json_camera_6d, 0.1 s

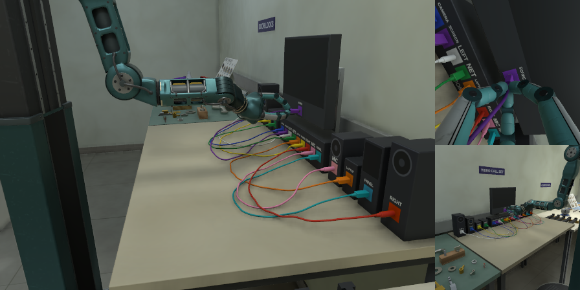R 216 -108 1015, 96 7 28, 28 -39 -88, 1, tips 0 -8 153, 9 5 152, -6 4 151. Base. Camera 1210, -3 -95 -30
{"arm": {"position": [0.216, -0.108, 1.015], "rotation": [-0.051, -0.917, 0.394, 0.282, -0.392, -0.876], "gripper": 0.001, "thumb": [0.000, -0.008, 0.153], "index": [0.009, 0.005, 0.152], "middle": [-0.006, 0.004, 0.151]}, "base": [0.000, 0.000, 0.000]}

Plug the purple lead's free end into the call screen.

{"arm": {"position": [0.221, -0.108, 1.016], "rotation": [-0.051, -0.918, 0.394, 0.280, -0.392, -0.876], "gripper": 0.000, "thumb": [0.000, -0.008, 0.152], "index": [0.006, 0.003, 0.152], "middle": [-0.005, 0.003, 0.151]}, "base": [0.000, 0.000, -0.001]}
